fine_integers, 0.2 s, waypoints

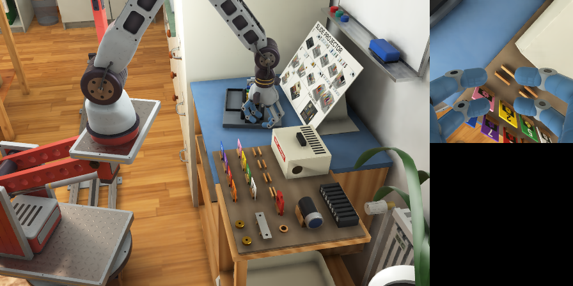R 767 92 117, 0 2 -100, 89 -46 0, 26, tips 18 -21 131, 18 21 131, -18 21 130, -18 -21 130. Base. Camera 821 -1081 924, -14 78 -61, 99 17 -1
76717,9246,11721,-26735,-16261,-181,2609,1842,-2095,13066,1842,2114,13066,-1842,2078,13047,-1842,-2066,13020,0,0,0

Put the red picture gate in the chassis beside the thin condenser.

78224,2486,11734,-28124,-13910,-134,2664,1842,-2119,13069,1842,2102,13085,-1842,2069,13048,-1842,-2076,13012,3,-8,-3
